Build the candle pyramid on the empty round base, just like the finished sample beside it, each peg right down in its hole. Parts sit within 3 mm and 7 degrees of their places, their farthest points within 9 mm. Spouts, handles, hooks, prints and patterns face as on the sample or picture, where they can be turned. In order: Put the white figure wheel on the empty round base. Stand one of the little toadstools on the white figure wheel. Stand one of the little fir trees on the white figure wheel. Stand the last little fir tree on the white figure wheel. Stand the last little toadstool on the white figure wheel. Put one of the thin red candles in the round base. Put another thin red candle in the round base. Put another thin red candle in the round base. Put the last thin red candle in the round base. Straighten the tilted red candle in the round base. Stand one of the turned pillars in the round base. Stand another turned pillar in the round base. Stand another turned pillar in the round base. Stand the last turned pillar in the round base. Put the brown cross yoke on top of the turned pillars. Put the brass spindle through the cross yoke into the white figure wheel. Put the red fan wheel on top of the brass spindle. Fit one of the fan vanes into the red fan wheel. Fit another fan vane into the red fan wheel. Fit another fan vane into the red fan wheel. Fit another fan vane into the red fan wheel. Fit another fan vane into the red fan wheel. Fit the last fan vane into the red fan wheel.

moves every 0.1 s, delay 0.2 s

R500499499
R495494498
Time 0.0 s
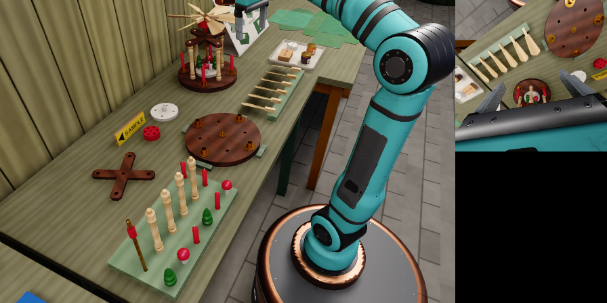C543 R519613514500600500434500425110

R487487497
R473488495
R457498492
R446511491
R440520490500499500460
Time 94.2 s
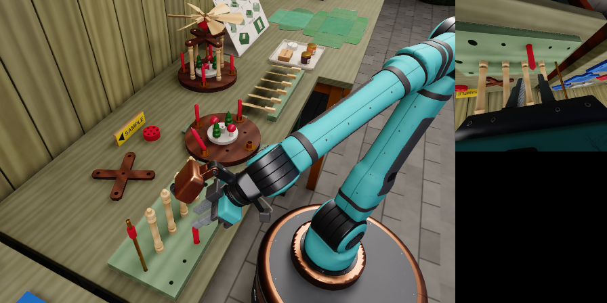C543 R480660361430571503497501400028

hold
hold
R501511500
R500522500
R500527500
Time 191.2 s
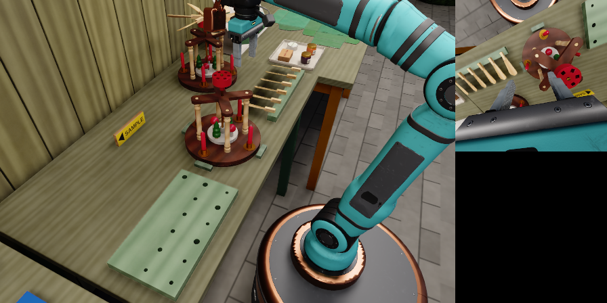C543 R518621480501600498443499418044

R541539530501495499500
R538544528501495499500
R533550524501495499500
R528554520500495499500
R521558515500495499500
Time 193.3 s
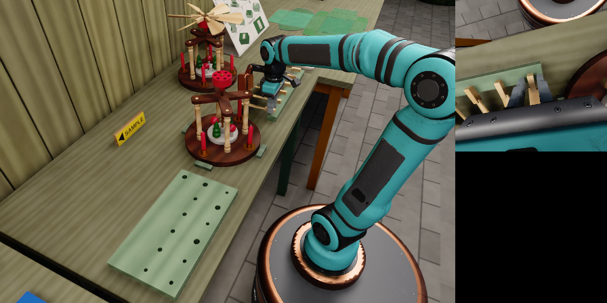C543 R540679496503600498457500410024

hold
R500499499500500500476
hold
hold
hold
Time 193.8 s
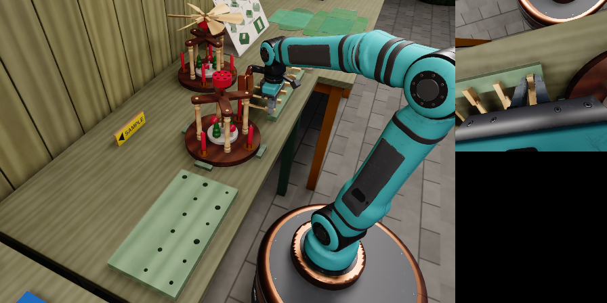C543 R540679496503600498457500410011

R501497500
R501487499
R501476499
R501470499
R500471500
R500481499
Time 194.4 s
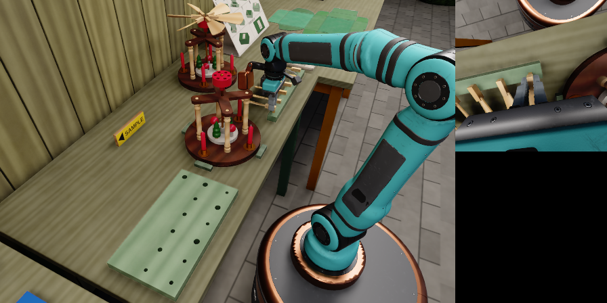C543 R540673496503600498457500410011

hold
R501497499
hold
hold
R500481499500498500500
R499461498500496500500
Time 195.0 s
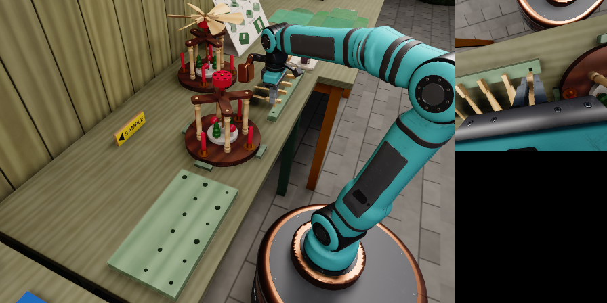C543 R540668496503600498457500410011

R495442496500494500500
R490435492500493500500
R482435488500493500500
R475437483500492500500
R468442478500492501500
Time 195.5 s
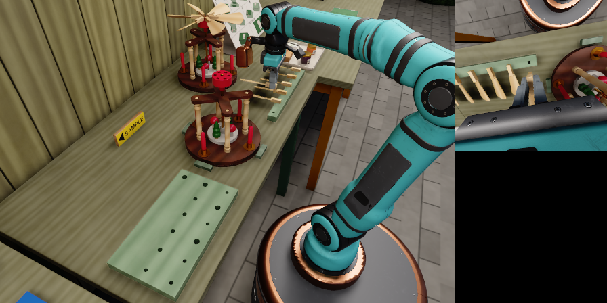C543 R537647494504600499465500406011

R461447474500492501500
R456454470500493501500
R451460468500493500500
R449464466499493501500
R448466465499493501500
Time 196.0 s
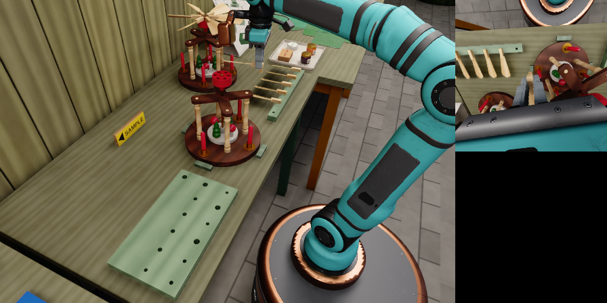C543 R520625484504600500476501403011

R447468465499493501500
R447470465500493501500
R450478467500492501500
R455488470499492501500
R468503478499494500500
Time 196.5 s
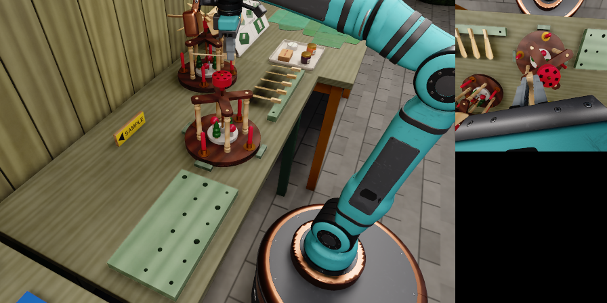C543 R498611469503600501486501401011

R480514486499495500500
R491515494
hold
R500502499500500501500
hold
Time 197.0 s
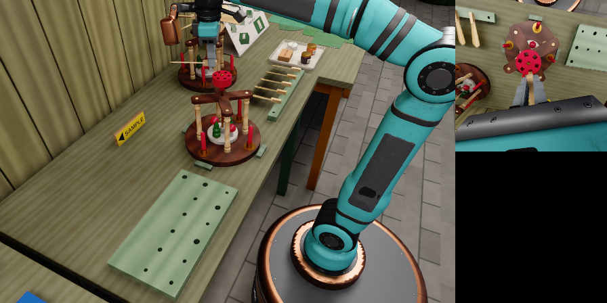C543 R488615463503600500493500400011

hold
hold
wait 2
R501503500
R502508500
R502512500
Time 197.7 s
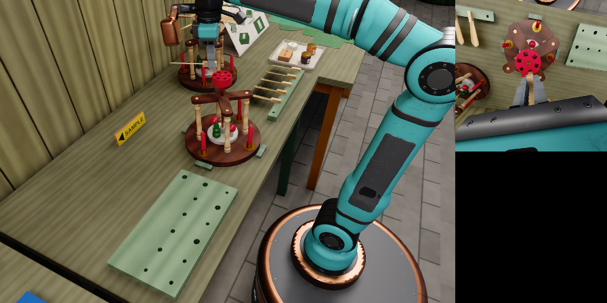C543 R488615463503600500493500400011

R502514499
R501516499
R500517500
R500514500
R501510500
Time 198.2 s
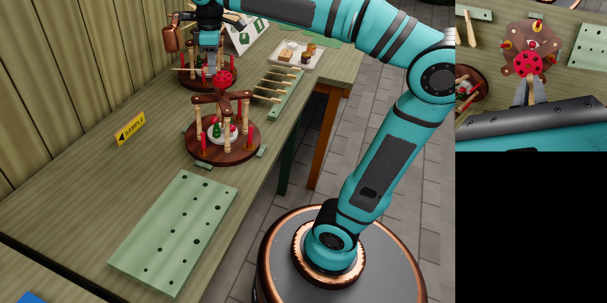C543 R489621463503600500493500400011

hold
hold
hold
R500502500
R500499500500500500510
R501499500500500500508
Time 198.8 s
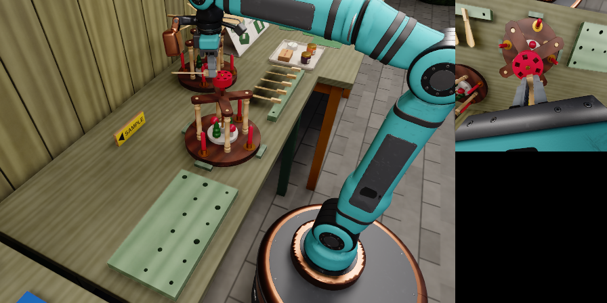C543 R489622463503600500493500400011

R501499499
hold
R501496499
R501485500
R503474501500501500500
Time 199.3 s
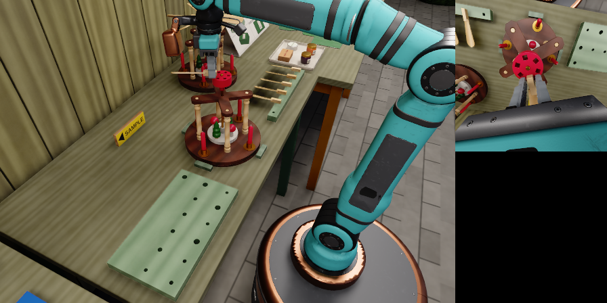C543 R489622463503600500493500400019

R510472507500503500500
R520480515500505500500
R533496526500506500500
R542509533500507500500
R547521537500507500500
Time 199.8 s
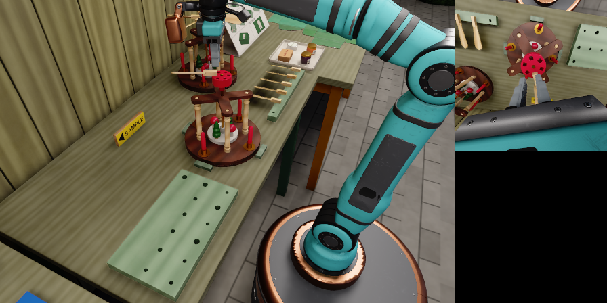C543 R494614468503600500488500401019

R549526538500507499505
R548529538501506499500
R548531538501506499500
R547532537501506499500
R548532537500506500500
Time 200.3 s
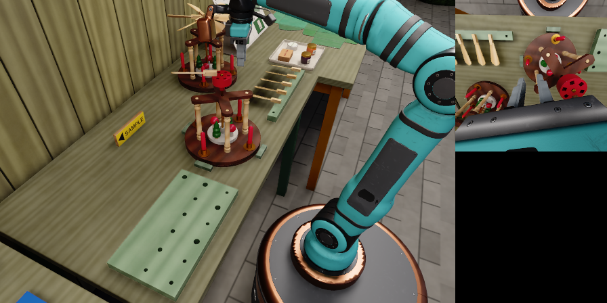C543 R514625484503600499479500402024

R547532537501506500500
R547533537501506499500
R544538535501506499500
R541543532500506499500
R536549528500507499500
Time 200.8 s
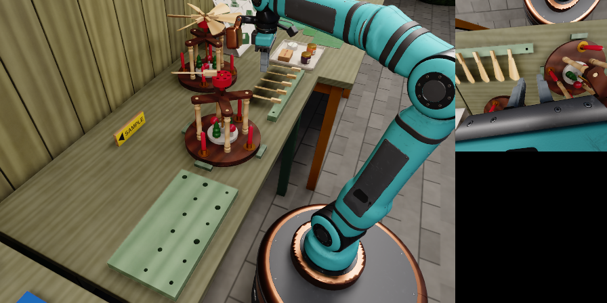C543 R534639500503600499470500405024

R530554523501507499500
R523559518501507499500
R516560512501506499500
R510553507500505500500
R505542503500504500500
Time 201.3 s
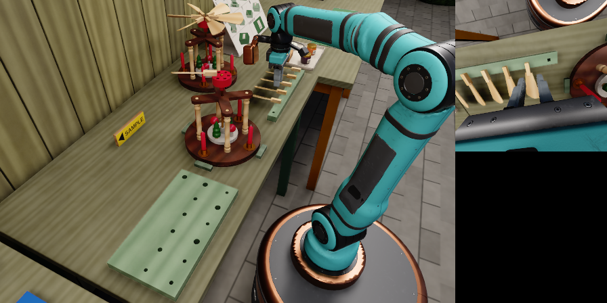C543 R546663510503600498460500408024

R502525500
hold
R500502499501500500500
R500499499
hold
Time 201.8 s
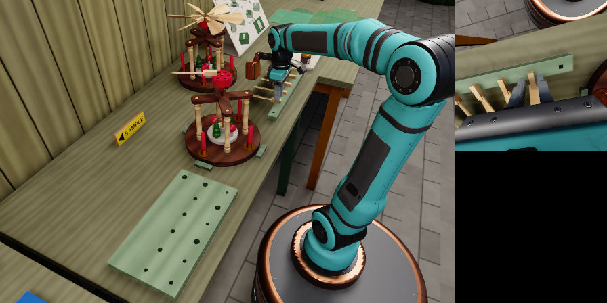C543 R548675511503600498457500410024

R500500499
R500506499
R500512499
R500512499
R501508499
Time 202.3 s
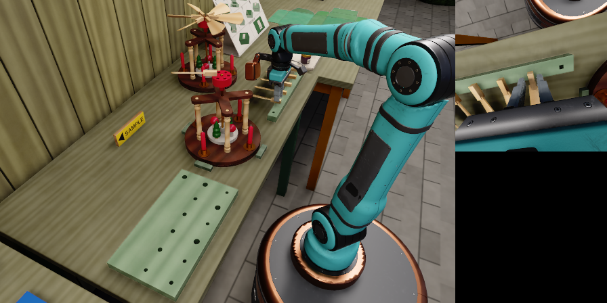C543 R547677511503600498457500410024

hold
hold
hold
R500499499500500500476
hold
hold
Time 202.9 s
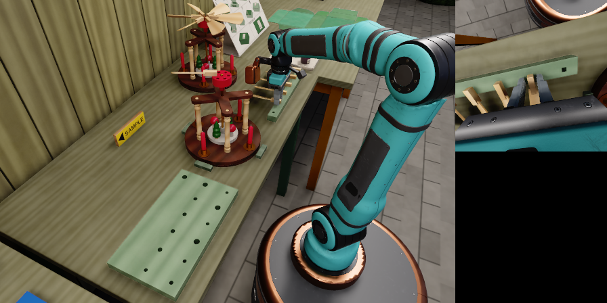C543 R548679511503600498457500410014

hold
R500493500
R500482500
R500472499
R500469499
